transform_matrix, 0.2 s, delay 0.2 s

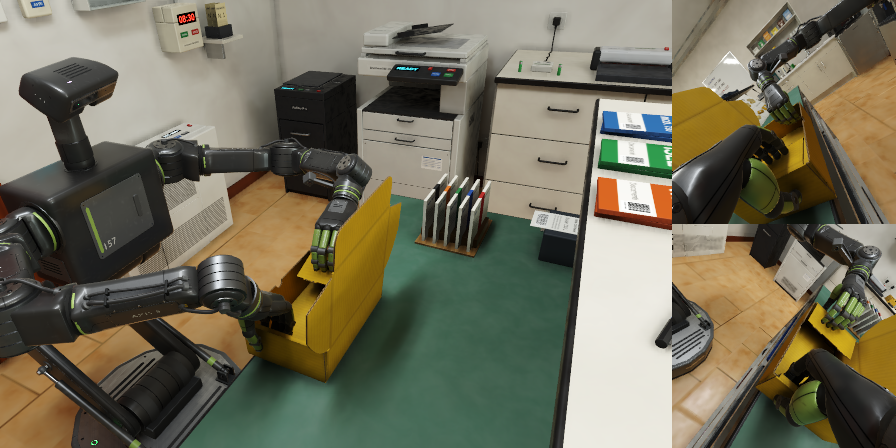R 547 -119 841, 1 -10 -99, -6 99 -10, 4, tips 16 39 123, 19 58 125, 4 58 124, -13 56 122, -27 57 109. L 559 113 867, 6 -41 -91, -11 90 -42, 53, tips 15 -13 124, 21 -80 125, 4 -81 125, -13 -81 122, -27 -83 109. Base. Camera 967 -601 1460, -40 76 -52, 90 44 -5
right matrix: -0.998 -0.058 0.008 0.547 -0.059 0.993 -0.101 -0.119 -0.002 -0.102 -0.995 0.841; gripper: 0.004; thumb: 0.016 0.039 0.123; index: 0.019 0.058 0.125; middle: 0.004 0.058 0.124; ring: -0.013 0.056 0.122; little: -0.027 0.057 0.109
left matrix: -0.992 -0.110 0.057 0.559 -0.124 0.903 -0.412 0.113 -0.006 -0.416 -0.909 0.867; gripper: 0.053; thumb: 0.015 -0.013 0.124; index: 0.021 -0.080 0.125; middle: 0.004 -0.081 0.125; ring: -0.013 -0.081 0.122; little: -0.027 -0.083 0.109
base: 0.000 0.000 0.000

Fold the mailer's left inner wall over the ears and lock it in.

right matrix: -0.998 -0.060 0.004 0.547 -0.060 0.992 -0.107 -0.120 0.003 -0.107 -0.994 0.835; gripper: 0.000; thumb: 0.017 0.069 0.107; index: 0.020 0.042 0.118; middle: 0.004 0.055 0.123; ring: -0.012 0.053 0.120
left matrix: -1.000 -0.022 0.007 0.560 -0.023 0.976 -0.218 0.113 -0.002 -0.218 -0.976 0.855; gripper: 0.040; thumb: 0.015 -0.023 0.124; index: 0.021 -0.076 0.125; middle: 0.004 -0.079 0.125; ring: -0.013 -0.075 0.122; little: -0.027 -0.078 0.109
